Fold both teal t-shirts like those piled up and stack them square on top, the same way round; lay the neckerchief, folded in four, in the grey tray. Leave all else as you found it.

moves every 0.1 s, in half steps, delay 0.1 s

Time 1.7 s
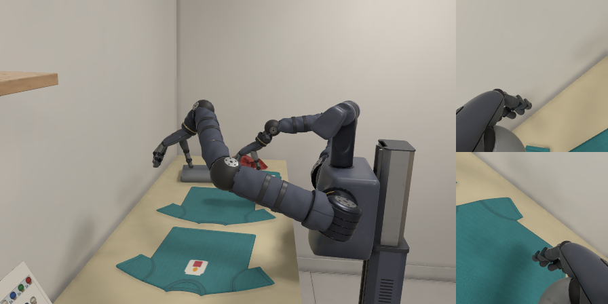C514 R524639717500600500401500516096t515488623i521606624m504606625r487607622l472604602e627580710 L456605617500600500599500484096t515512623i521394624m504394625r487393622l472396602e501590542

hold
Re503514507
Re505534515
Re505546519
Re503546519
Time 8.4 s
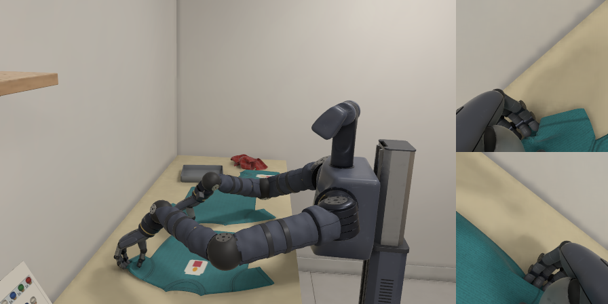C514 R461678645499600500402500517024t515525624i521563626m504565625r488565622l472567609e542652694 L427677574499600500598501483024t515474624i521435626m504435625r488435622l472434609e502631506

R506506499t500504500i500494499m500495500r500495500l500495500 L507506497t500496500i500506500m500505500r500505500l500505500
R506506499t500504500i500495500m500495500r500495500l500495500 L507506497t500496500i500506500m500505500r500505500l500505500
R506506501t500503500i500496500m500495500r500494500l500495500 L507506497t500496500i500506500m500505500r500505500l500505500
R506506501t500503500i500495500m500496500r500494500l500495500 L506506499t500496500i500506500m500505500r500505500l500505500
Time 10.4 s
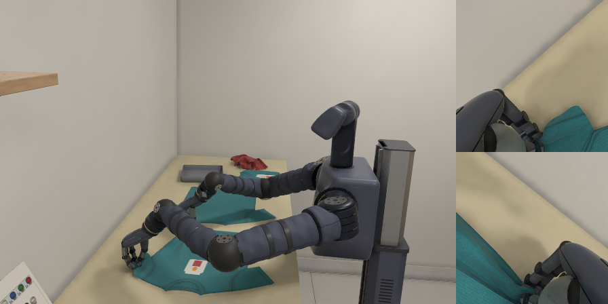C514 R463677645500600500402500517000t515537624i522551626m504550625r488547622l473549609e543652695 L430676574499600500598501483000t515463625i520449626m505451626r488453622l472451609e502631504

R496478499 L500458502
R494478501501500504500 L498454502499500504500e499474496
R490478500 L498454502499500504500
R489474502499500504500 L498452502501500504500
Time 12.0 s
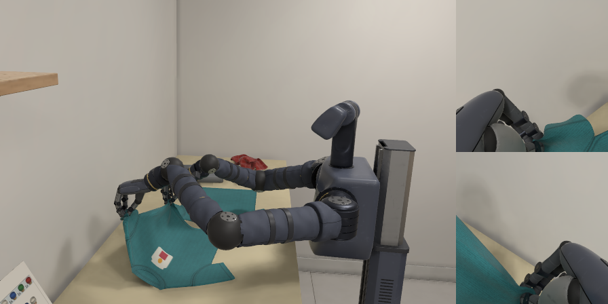C514 R445650647470595505406470517000t515538624i522551626m504550626r488547622l473549609e537643693 L422631575469595505593531484000t515463625i520449626m505451626r488453622l472451609e502615502

R456462507502500514500 L481452503504500513500
R456462507502500514500 L479454504502500513500
R456464507502500513500 L479456504502500513500
R458466507502500513500 L479458502502500513500
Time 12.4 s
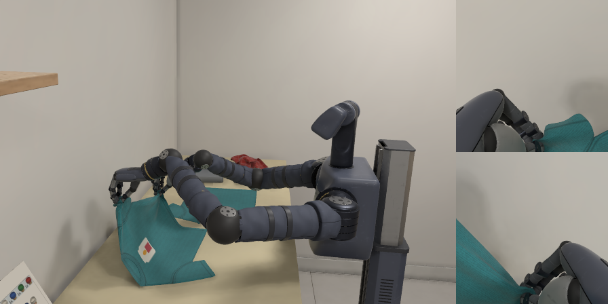C514 R435641649461592507410460516000t515538624i522551626m504550626r488547622l473549609e533640690 L417621576460592507590540484000t515463625i520449626m505451626r488453622l472451609e501612504

R460468505502500513500 L481462503502500511500
R462470506502500511500 L483464503502500511500
R464472506503500509500 L485470503500500510500
R469474505501500508500 L486474502501500508500e499486508
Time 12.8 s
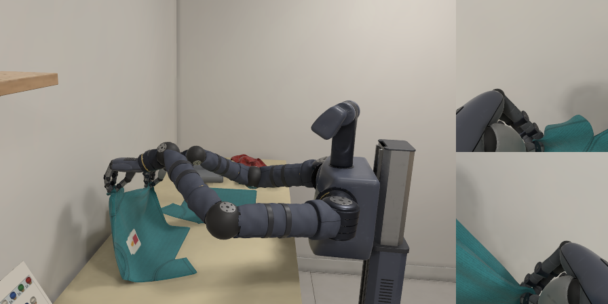C514 R426634650454588508413453515000t515538624i522551626m504550626r488547622l473549609e530637687 L412613577453588508587548485000t515463625i520449626m505451626r488453622l472451609e500610506

R479484502501500506500e493486495 L490482500
hold
hold
hold
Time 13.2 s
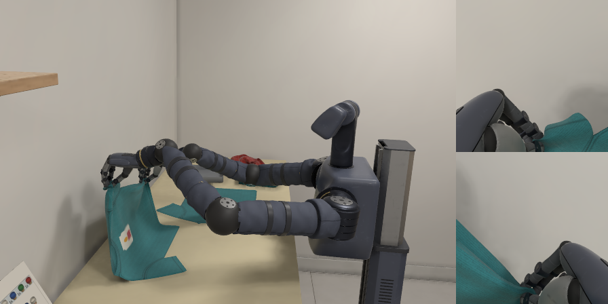C514 R422631651451587509415450515000t515538624i522551626m504550626r488547622l473549609e528634685 L410610577451587509585550485000t515463625i520449626m505451626r488453622l472451609e500607507

R500500500
hold
hold
hold
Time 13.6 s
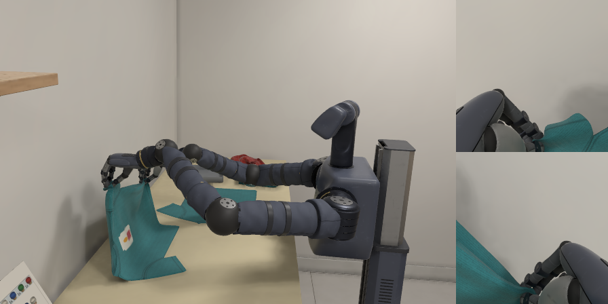C514 R422632651451587509415450515000t515538624i522551626m504550626r488547622l473549609e528635685 L410610577451587509585550485000t515463625i520449626m505451626r488453622l472451609e500607507

hold
hold
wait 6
L500498500
R500494500 L500492500
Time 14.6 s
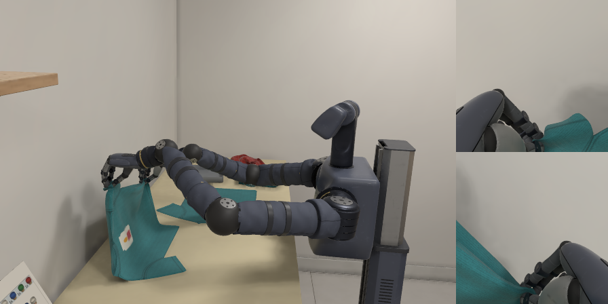C514 R422632651451587509415450515000t515538624i522551626m504550626r488547622l473549609e528635685 L410610577451587509585550485000t515463625i520449626m505451626r488453622l472451609e500607507

R500484500e500484500 L502482500e500486500
R502470500e500470500 L502472500e500472498
R502462500e500462500 L502462500e500462498
R502456500e498458500 L502456500e500458500
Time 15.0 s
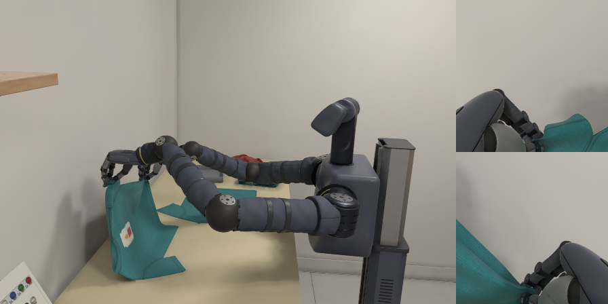C514 R422628651451587509415450515000t515538624i522551626m504550626r488547622l473549609e528631685 L410606577451587509585550485000t515463625i520449626m505451626r488453622l472451609e500604507

R500448500e496452497 L500448500e500454502
R500448500e498452498 L500448500e500454502
R500452500e498454500 L500450500e500454500
R502460500e500458500 L500460498e500460498
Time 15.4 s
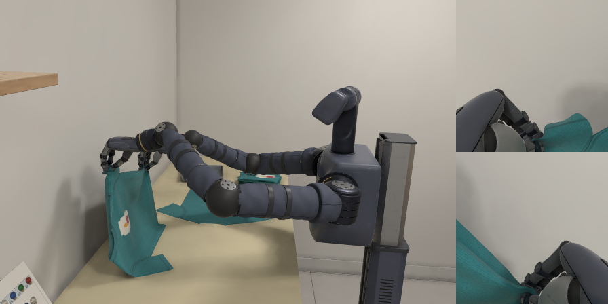C514 R422617651451587509415450515000t515538624i522551626m504550626r488547622l473549609e528621685 L411595577451587509585550485000t515463625i520449626m505451626r488453622l472451609e500594508

R500456500e500458500 L500458500e500458498
R500454500e500456500 L500456500e500456500
R500458500e500458500 L500458500e500458498
R502460500e500458500 L502458500e500458498
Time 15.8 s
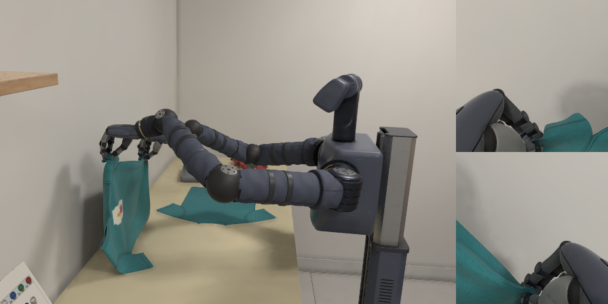C514 R422608651451587509415450515000t515538624i522551626m504550626r488547622l473549609e528612685 L410586577451587509585550485000t515463625i520449626m505451626r488453622l472451609e500585508

R502454500e500456500 L502454500e500456498
R500454500e500454500 L500454500e500456498
R500454500e500454500 L500454500e500454500
R500454500e500454500 L500454500e500454500
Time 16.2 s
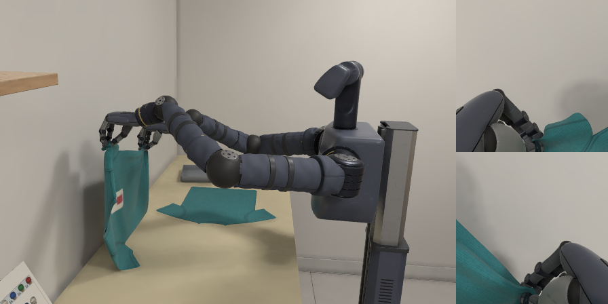C514 R422598651451587509415450515000t515538624i522551626m504550626r488547622l473549609e528602685 L410576577451587509585550485000t515463625i520449626m505451626r488453622l472451609e500575508

R502454500e500454500 L500454500e500456498
R502456500e500456500 L502454500e500456498
R500456500e500456500 L502454500e500456498
R500456500e500454500 L500456498e500456498
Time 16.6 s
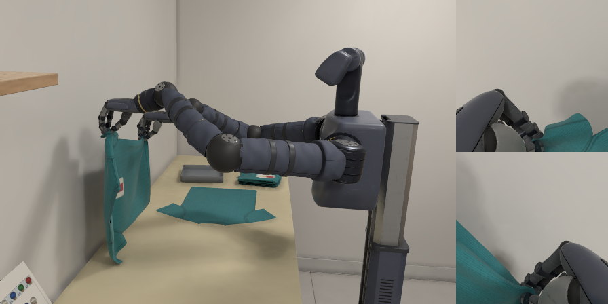C514 R422588651451587509415450515000t515538624i522551626m504550626r488547622l473549609e528592685 L410566577451587509585550485000t515463625i520449626m505451626r488453622l472451609e500565508

R500462500e500458500 L500462498e501458496
R500470500e502466500 L500472500e501464496
R500482500e502478500 L500482500e502478498
R502492500 L500492500
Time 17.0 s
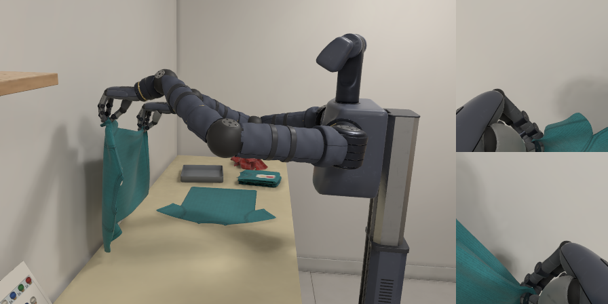C514 R422580651451587509415450515000t515538624i522551626m504550626r488547622l473549609e528583685 L410558577451587508585550485000t515463625i520449626m505451626r488453622l472451609e500556507

hold
hold
hold
hold
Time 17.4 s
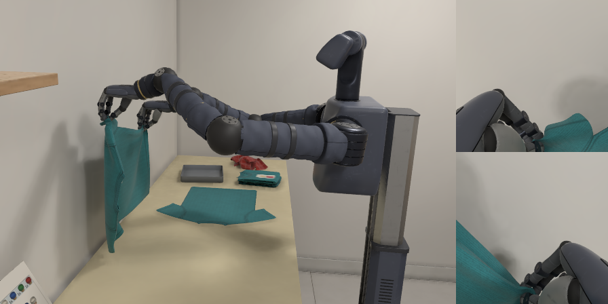C514 R422579651451587509415450515000t515538624i522551626m504550626r488547622l473549609e528582685 L410557577451587508585550485000t515463625i520449626m505451626r488453622l472451609e500555507

hold
hold
hold
hold
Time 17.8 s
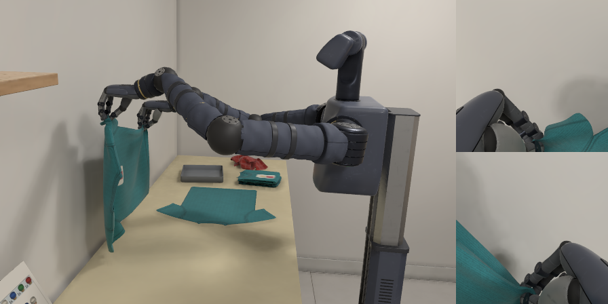C514 R422579651451587509415450515000t515538624i522551626m504550626r488547622l473549609e528582685 L410557577451587509585550485000t515463625i520449626m505451626r488453622l472451609e500555507

hold
hold
hold
hold
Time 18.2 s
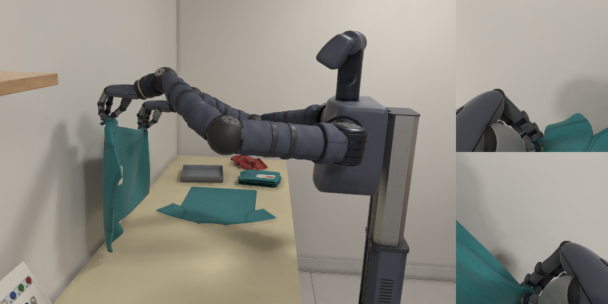C514 R422579651451587509415450515000t515538624i522551626m504550626r488547622l473549609e528582685 L410557577451587509585550485000t515463625i520449626m505451626r488453622l472451609e500555507

hold
hold
hold
R511508498 L513508498
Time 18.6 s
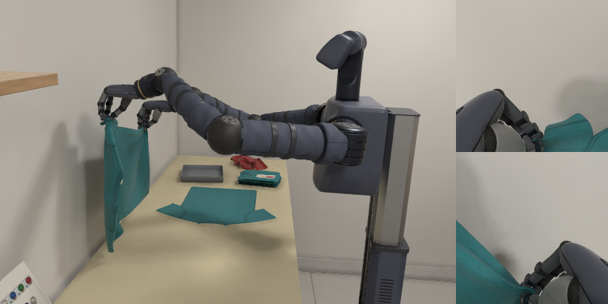C514 R422579651451587509415450515000t515538624i522551626m504550626r488547622l473549609e528582685 L410557577451587509585550485000t515463625i520449626m505451626r488453622l472451609e500555507

R521516498 L523516496
R529520497 L529520495
R533522498 L534522494
R537526496 L538526494
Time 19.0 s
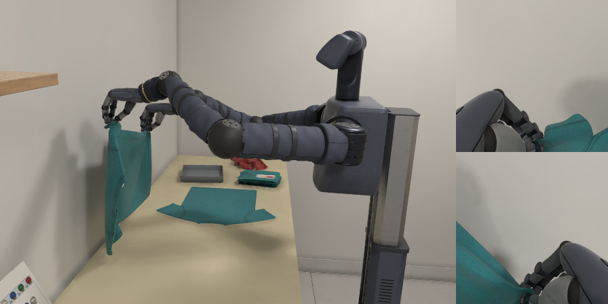C514 R426582650450586509415450515000t515538624i522551626m504550626r488547622l473549609e530585687 L414560577451587509585550485000t515463625i520449626m505451626r488453622l472451609e501557504

R540528495 L540528493
R542530493 L544530493
R544532493500500498500 L548532494
R548532494499500496500 L550532493500500498500e513510472
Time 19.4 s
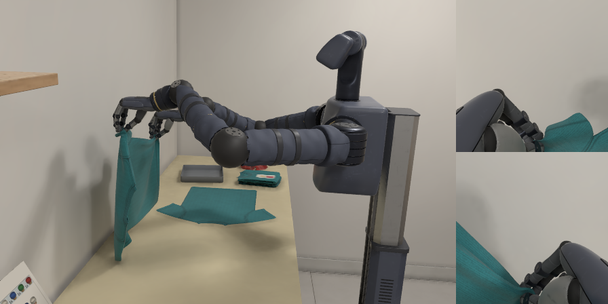C514 R434588649450586509415450515000t515538624i522551626m504550626r488547622l473549609e535590691 L423567575450586509585550485000t515463625i520449626m505451626r488453622l472451609e503561498

R550532493 L550532491499500496500e516506468
R550534493e527516521 L552532491
R550536493501500496500 L554534493499500496500
R550536493 L552536493
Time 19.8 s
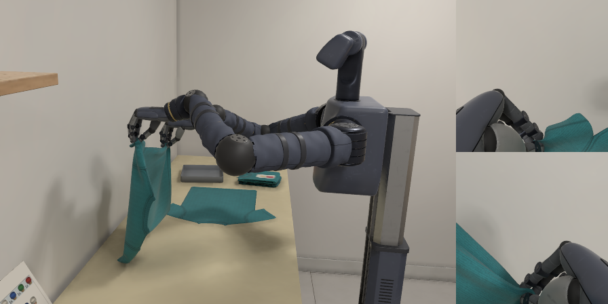C514 R445596647452587508414451515000t515538624i522551626m504550626r488547622l473549609e541595695 L434574573452587508586549485000t515463625i520449626m505451626r488453622l472451609e506564492

R550538493499500496500 L552538493499500496500
R548540492499500494500 L550538491499500494500
R546538492499500494500 L550538493499500494500
R546540492499500494500 L548538492499500494500
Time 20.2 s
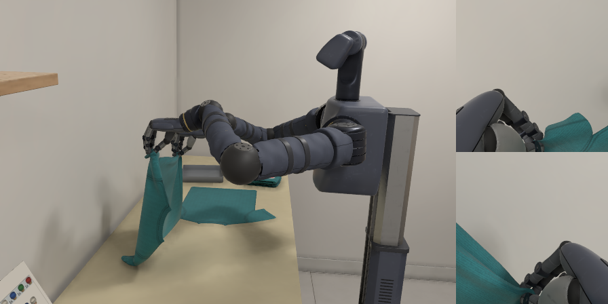C514 R456604646454589508413454515000t515538624i522551626m504550626r488547622l473549609e547599699 L446582572454589508587546485000t515463625i520449626m505451626r488453622l472451609e509567487

R544540493499500494500 L546540494499500494500
R541538495499500494500 L544538493499500494500
R540538495e523510510 L542538493e511508486
R538536494499500496500 L540536495499500496500
